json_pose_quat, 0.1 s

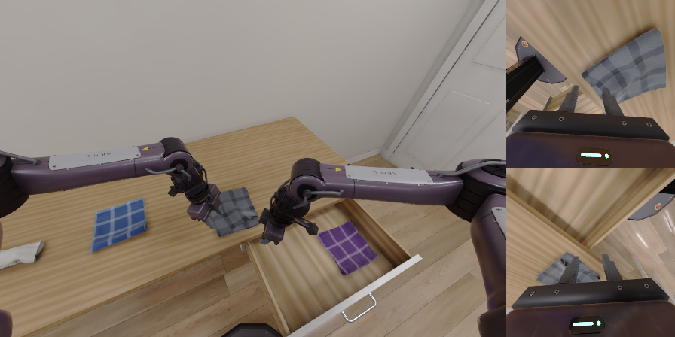R 416 -42 909, 9 24 -97, -95 30 -2, 44. L 467 124 909, -5 -24 -97, 96 -30 2, 45. Base. Head 0 45. Camera 138 0 1483, 70 0 -71, 0 -100 0
{"right": {"position": [0.416, -0.042, 0.909], "rotation": [0.111, -0.588, 0.798, 0.071], "gripper": 0.044}, "left": {"position": [0.467, 0.124, 0.909], "rotation": [0.080, 0.800, 0.588, -0.092], "gripper": 0.045}, "base": [0.000, 0.000, 0.000], "head": [-0.002, 0.786]}

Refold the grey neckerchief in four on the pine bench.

{"right": {"position": [0.423, -0.015, 0.907], "rotation": [0.121, -0.525, 0.840, 0.061]}, "left": {"position": [0.497, 0.140, 0.909], "rotation": [0.071, 0.844, 0.525, -0.087]}, "head": [-0.001, 0.786]}
